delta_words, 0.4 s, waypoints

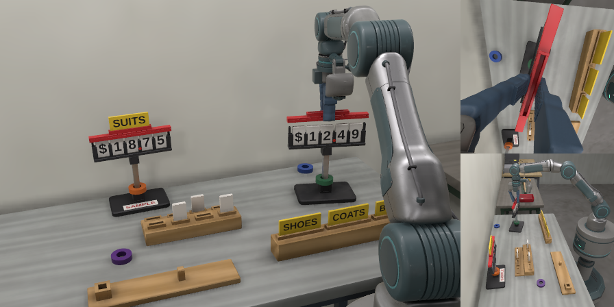R 258 491 1352, 1 100 -1, 6 -1 -100, 14. Base. Camera 747, -1 40 92, 100 4 0

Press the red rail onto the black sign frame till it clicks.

R down 6 tipnear 1 close 14 B500500500
